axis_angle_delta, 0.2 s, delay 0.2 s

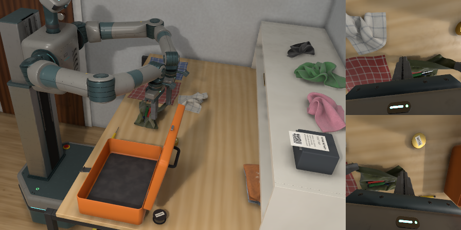R 599 -120 93, 0 0 -100, -22 -98 0, 1. L 638 58 73, 0 0 -100, 0 -100 0, 2. Base. Camera 875 -1472 1068, -11 81 -57, 98 18 6

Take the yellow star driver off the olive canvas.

right position: 3.7 0.3 -0.4; rotation: 0.01 -0.01 1.00 5.6; gripper: 0.0
left position: 2.3 1.4 0.0; rotation: 0.73 -0.68 -0.05 0.1; gripper: 0.2
base: 0.0 0.0 0.0
